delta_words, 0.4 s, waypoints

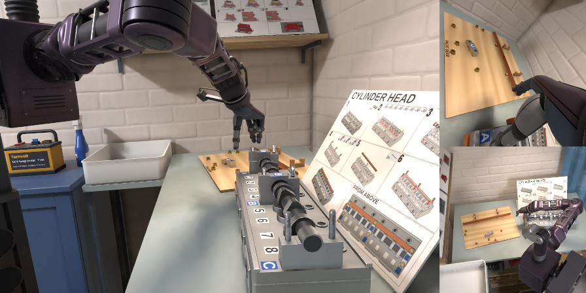R 63 150 740, 1 100 -1, 61 1 79, 81, tips 13 -10 103, 20 88 105, 6 89 105, -8 34 56, -18 33 50. Base. Camera 294, -1 21 98, 100 5 0

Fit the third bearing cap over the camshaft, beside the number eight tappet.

R left 20 down 36 away 115 ccw 28t500499500i500501500m500500500r500500500l500500500
